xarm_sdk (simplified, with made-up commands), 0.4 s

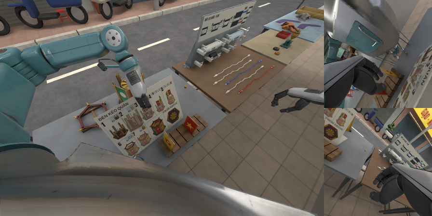R 520 -430 238, 3 -1 -100, 81 59 2, 21, tips 15 29 124, 24 65 125, 6 65 125. L 348 155 296, 14 -17 -98, 77 64 -1, 20, tips 15 -29 125, 24 -64 126, 6 -64 126. Base. Head 15 56. Camera 108 19 647, 54 15 -83, 26 -97 0
right.set_servo_cartesian([520.3, -429.9, 238.2, 178.6, 1.4, 125.9])
right.set_gripper_position(188)
right.move_thumb(15.0, 28.6, 124.0)
right.move_index(24.0, 64.9, 125.0)
right.move_middle(5.9, 64.9, 125.0)
left.set_servo_cartesian([348.2, 155.4, 295.7, -179.7, 12.6, 129.9])
left.set_gripper_position(175)
left.move_thumb(14.9, -29.3, 125.1)
left.move_index(23.9, -63.7, 125.7)
left.move_middle(6.3, -64.3, 125.8)
base.move(0.0, 0.0, 0.0)
head.move(15.1, 56.0)

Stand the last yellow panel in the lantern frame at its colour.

right.set_servo_cartesian([520.1, -429.9, 237.8, 178.6, 1.4, 125.9])
right.set_gripper_position(195)
right.move_thumb(15.1, 28.6, 124.0)
right.move_middle(5.9, 64.9, 124.9)
left.set_servo_cartesian([329.9, 125.7, 280.9, -179.7, 12.6, 112.6])
left.set_gripper_position(179)
left.move_thumb(15.0, -28.5, 125.1)
left.move_index(23.9, -63.8, 125.7)
left.move_middle(6.3, -64.4, 125.7)
head.move(15.0, 56.0)
